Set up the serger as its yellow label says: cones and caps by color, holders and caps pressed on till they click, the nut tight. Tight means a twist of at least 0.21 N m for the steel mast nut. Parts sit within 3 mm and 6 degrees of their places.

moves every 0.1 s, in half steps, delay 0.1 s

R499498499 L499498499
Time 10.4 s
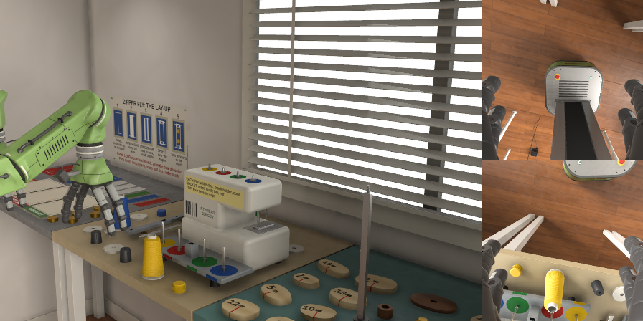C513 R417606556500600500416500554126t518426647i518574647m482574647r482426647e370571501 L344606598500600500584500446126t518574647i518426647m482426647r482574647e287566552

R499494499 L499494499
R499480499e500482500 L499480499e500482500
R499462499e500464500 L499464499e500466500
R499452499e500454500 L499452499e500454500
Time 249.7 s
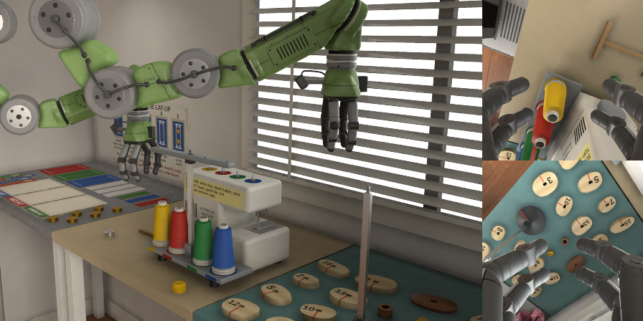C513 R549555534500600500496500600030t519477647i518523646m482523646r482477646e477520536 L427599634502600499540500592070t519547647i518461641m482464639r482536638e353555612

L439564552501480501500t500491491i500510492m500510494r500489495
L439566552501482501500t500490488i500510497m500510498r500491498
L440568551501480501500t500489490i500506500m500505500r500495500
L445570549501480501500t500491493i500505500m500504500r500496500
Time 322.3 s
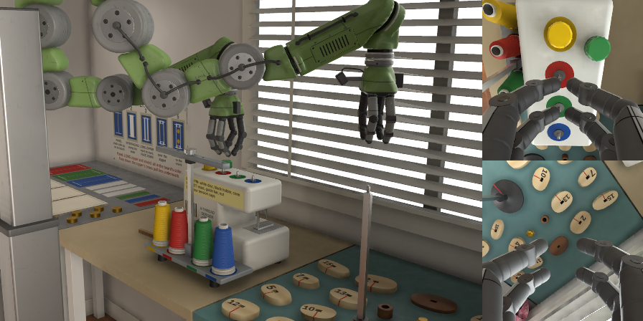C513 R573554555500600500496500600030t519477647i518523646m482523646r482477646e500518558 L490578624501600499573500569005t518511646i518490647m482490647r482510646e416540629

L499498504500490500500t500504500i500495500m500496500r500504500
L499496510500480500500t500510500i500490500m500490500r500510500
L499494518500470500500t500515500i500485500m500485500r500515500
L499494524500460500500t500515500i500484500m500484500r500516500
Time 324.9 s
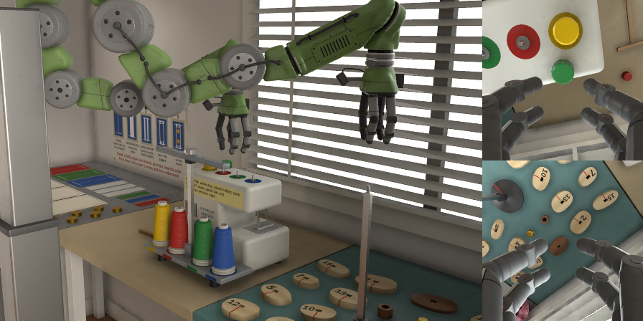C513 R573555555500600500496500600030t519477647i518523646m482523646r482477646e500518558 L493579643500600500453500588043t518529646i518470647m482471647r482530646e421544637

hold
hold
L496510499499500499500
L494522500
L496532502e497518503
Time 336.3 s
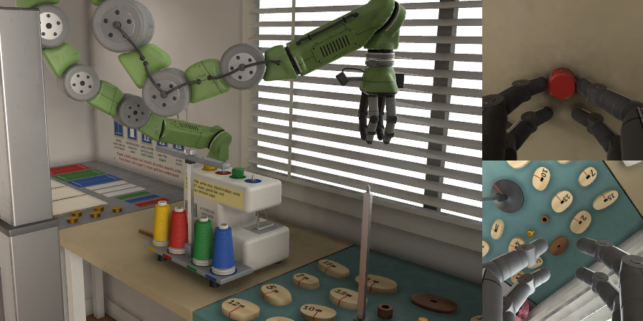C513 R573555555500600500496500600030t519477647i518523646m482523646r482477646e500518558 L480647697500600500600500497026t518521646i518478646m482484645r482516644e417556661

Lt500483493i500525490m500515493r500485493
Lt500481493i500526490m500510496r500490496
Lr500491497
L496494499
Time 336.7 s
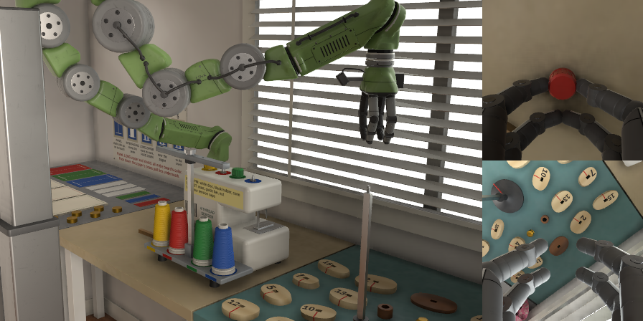C513 R573555555500600500496500600030t519477647i518523646m482523646r482477646e500518558 L480648697500600500600500497025t518520646i518479646m482494641r482506641e417556661

L496490499
L497482500
L497476500
L499464499
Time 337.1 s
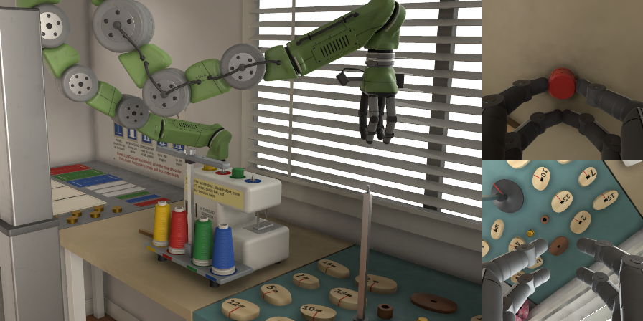C513 R573555555500600500496500600030t519477647i518523646m482523646r482477646e500518558 L480644697500600500600500497025t518519646i518479646m482494641r482506641e416557660

L498452493500498500500
L504436484500494500500
L509424476500492500500
L516416463499488501500
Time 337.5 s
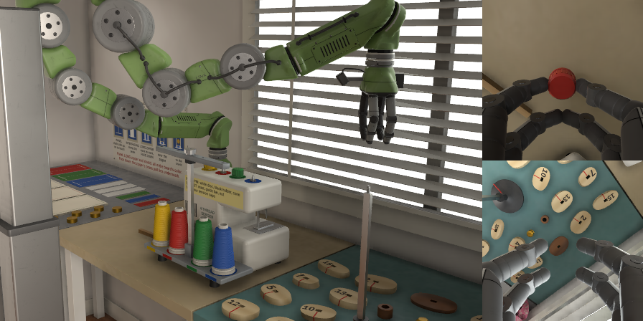C513 R573555555500600500496500600030t519477647i518523646m482523646r482477646e500518558 L481631694501600501600499501025t518519646i518479646m482494641r482506641e414556657

L518412451499484501500
L521412446499480501500
L522414441499480501500
L523416437499480501500
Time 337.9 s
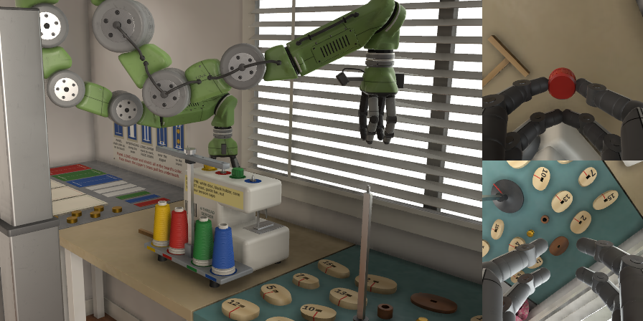C513 R573555555500600500496500600030t519477647i518523646m482523646r482477646e500518558 L486613682500600500599500515025t518519646i518479646m482494641r482506641e415552652

L522418433499478501500
L519424430499478501500
L517426426499478501500
L513432422499476501500
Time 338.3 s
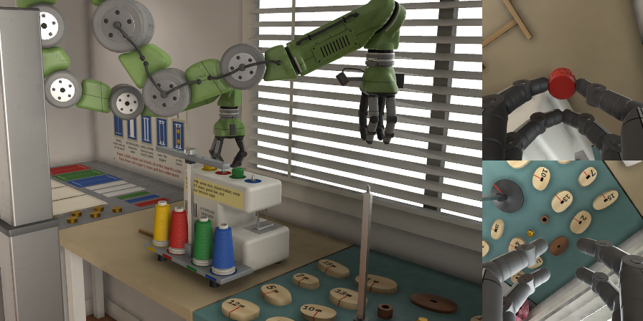C513 R573555555500600500496500600030t519477647i518523646m482523646r482477646e500518558 L491596667500600500595500531025t518519646i518479646m482494641r482506641e418547646

L509438415500476500500
L503446409499476499500
L498454405497476500500
L493466403499476501500
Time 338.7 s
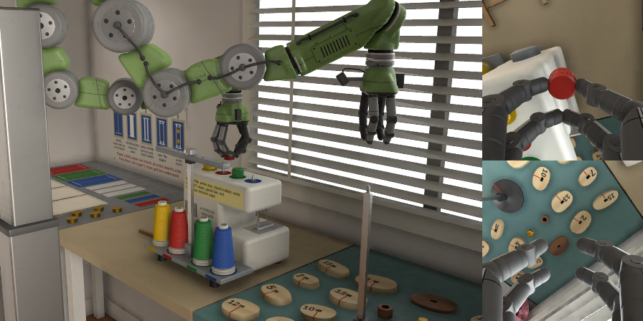C513 R573555555500600500496500600030t519477647i518523646m482523646r482477646e500518558 L493584648500600500588500548025t518519646i518479646m482494641r482506641e419543639

L491474404500476500500
L489484413500478500500
L488494425499480501500
L488504440499482501500
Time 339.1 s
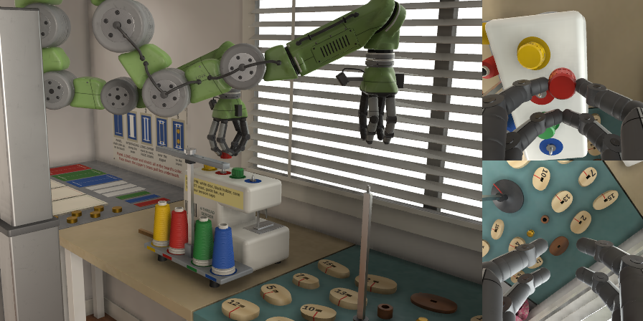C513 R573555555500600500496500600030t519477647i518523646m482523646r482477646e500518558 L491580629500600500578500562025t518519646i518479646m482494641r482506641e418542631

L490510455500486500500t500483493i500527488
L492510473500490500500
L494508486499494499500
L496502493
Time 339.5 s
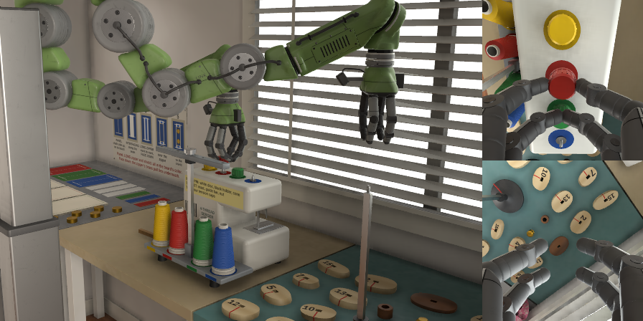C513 R573555555500600500496500600030t519477647i518523646m482523646r482477646e500518558 L490583622500600500573500568025t518520646i518479646m482494641r482506641e417545628

Le497472500
hold
hold
L499502501t500471486i500542477m500524485r500476485
L500504503500500503500t500458472i500556455m500539466r500461466
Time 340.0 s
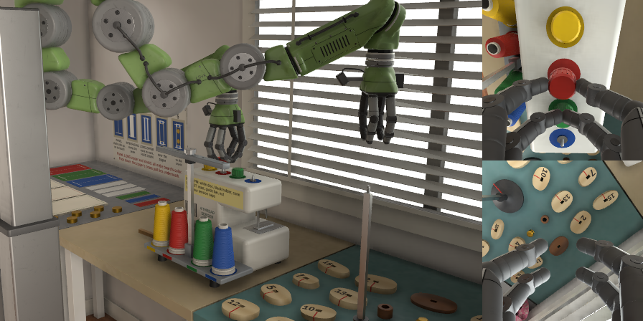C513 R573555555500600500496500600030t519477647i518523646m482523646r482477646e500518558 L490583621500600500573500568024t518519646i518479646m482495641r482505641e417546628

L500508503t500456469i500557450m500541462r500459462
L499510501t501455468i500558449m500541461r500459461e501500499
L494514500m500541462r500459462e499504499
L494516500t501456470e497508500
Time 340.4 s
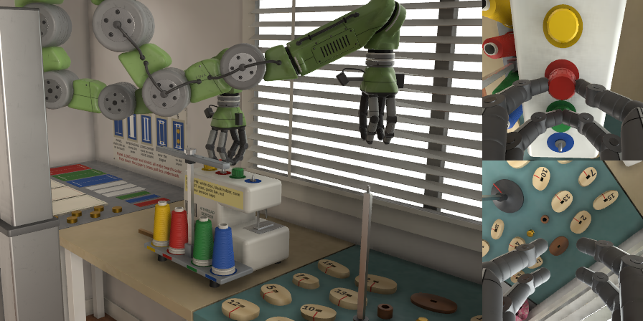C513 R573555555500600500496500600030t519477647i518523646m482523646r482477646e500517558 L491586622499600500573501569023t519518645i518479645m482496640r482504640e417546628

L496516499e500510500
L497512500e499506501
L497514500
L496516502
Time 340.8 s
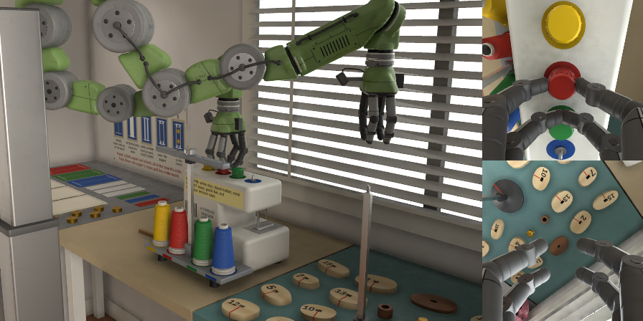C513 R573554555500600500496500600030t519477647i518523646m482523646r482477646e500518558 L491588622499600500573500568023t519518645i518479645m482496640r482504640e417547628

L496522502
L496526502500500500500
L494528500t499456469i500558452
L494530500
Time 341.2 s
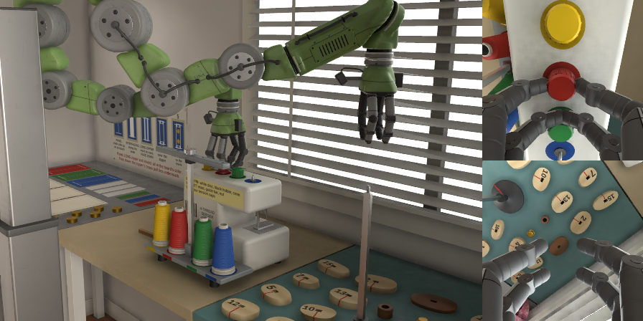C513 R573554555500600500496500600030t519477647i518523646m482523646r482477646e500518558 L491589622500600501573499569023t519517644i518479644m482496640r482504640e417547628

L494532500
hold
hold
L493530499
Lt500458472i500559454
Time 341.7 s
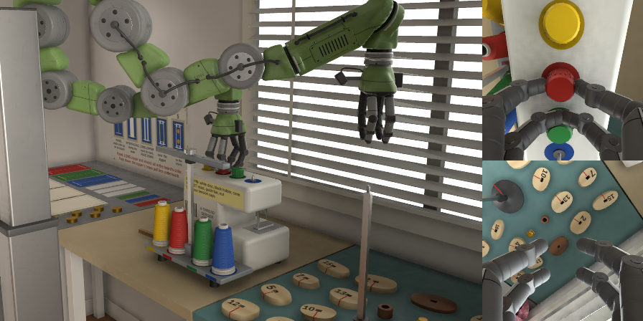C513 R573554555500600500496500600030t519477647i518523646m482523646r482477646e500518558 L491589622500600501573499569023t518517643i518478644m482496640r482504640e417548628

hold
L493528499t500466481i500550470m500534474r500466474
L494516500t500488495i500520494m500514493r500486493
L497506500500500500500t500501500i500501501m500500501r500500501
L497502500t500501500i500499500m500499500r500501500
L496500499t500502500m500499499r500501499
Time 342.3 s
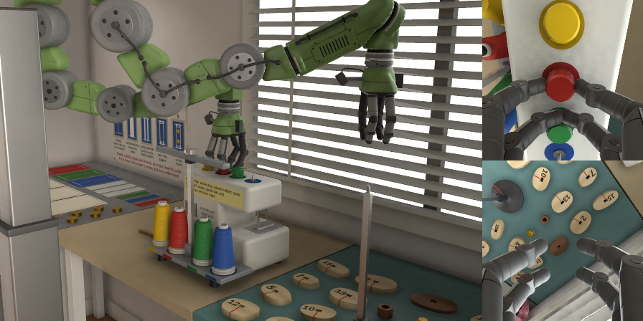C513 R573555555500600500496500600030t519477647i518523646m482523646r482477646e500518558 L491589622499600502573499569026t519518644i518476645m482494642r482506642e417547628

L496498499t500502500i500500499m500499500r500501499
L496494499t500506500i500496500m500492501r500507500
L496486499t500512502i500491501m500477504r500518504
L494478500t500510502i500490501m500472504r500519504
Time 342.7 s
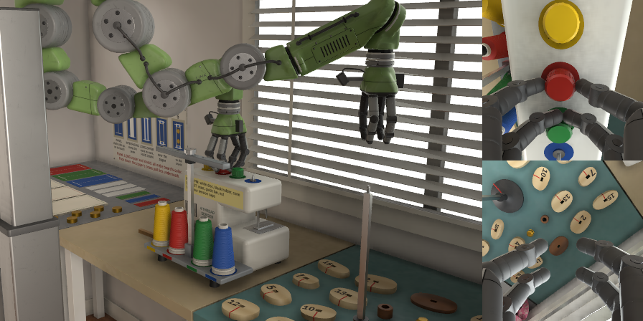C513 R573555555500600500496500600030t519477647i518523646m482523646r482477646e500518558 L491589622500600501573499569033t519523644i518473645m482490642r482510642e417547628

L493468504t500506502i500494502m500475504r500516504
L488460510i500500501m500491502r500509502
L471460525i500503501m500500501r500505501
L455472540m500504500
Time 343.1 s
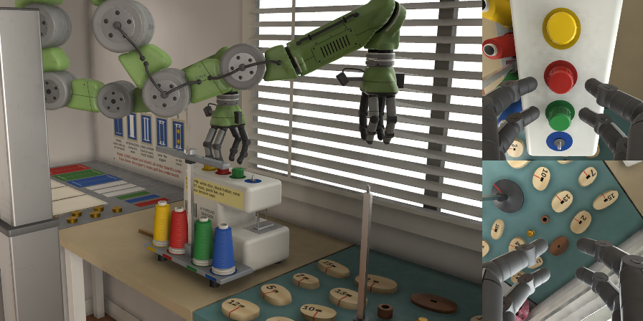C513 R573555555500600500497500600030t519477647i518523646m482523646r482477646e500518558 L490581623500600501573499569049t519531646i518466646m482465646r482529646e415543629

L441488554i500502500m500503500r500502500
L431504564499502501500
L429516573
L432526576
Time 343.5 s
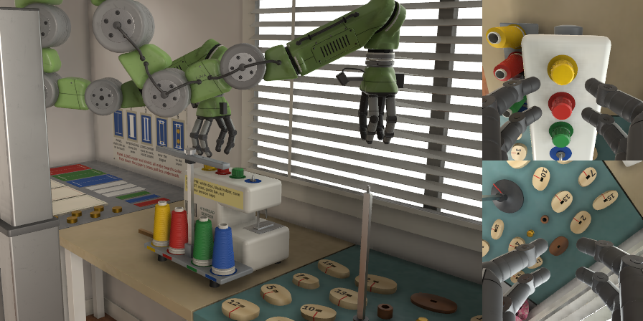C513 R573554555500600500496500600030t519477647i518523646m482523646r482477646e500517558 L477580635501600500573499568046t519531646i518469647m482469646r482531646e402544634

L436534577
L442540577
L444546577
L447548577
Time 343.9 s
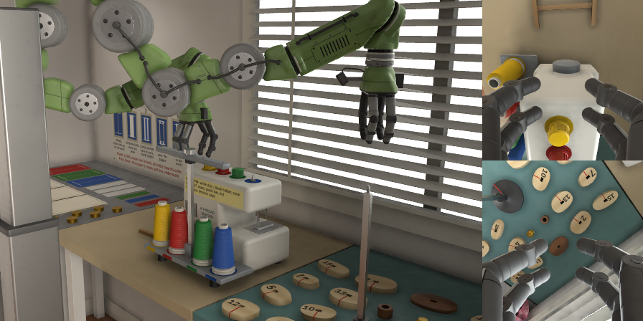C513 R573555555500600500496500600030t519477647i518523646m482523646r482477646e500518558 L464587652500600500573500568046t519531646i518469647m482469646r482531646e391550637

L450550577
L453552576
L454556575
L457556575
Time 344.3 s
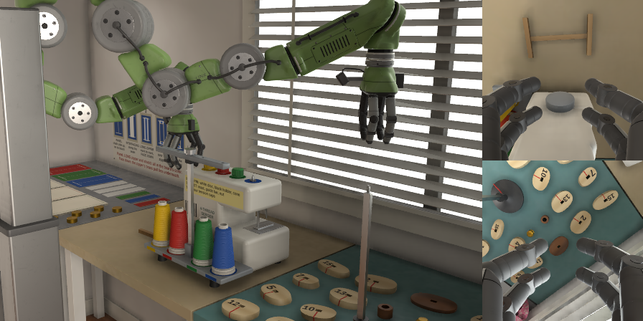C513 R573555555500600500496500600030t519477647i518523646m482523646r482477646e500518558 L454599669500600500573500568046t519531646i518469647m482469646r482531646e385556640

L458558573
L458560573
L458562573
L463562572
